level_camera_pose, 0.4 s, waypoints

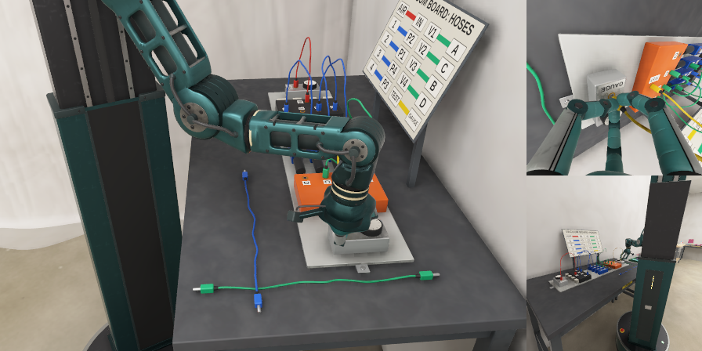R 160 580 723, 16 80 57, 35 -59 73, 2, tips 0 -1 146, 11 7 151, -11 7 151. Base. Camera 647, 0 54 84, 100 0 0
R540645431516580557535441573002t500500500i500500500m500500500 B500500500

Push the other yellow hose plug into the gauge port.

R540649431516580557535441573028t500510493i462482465m539481462
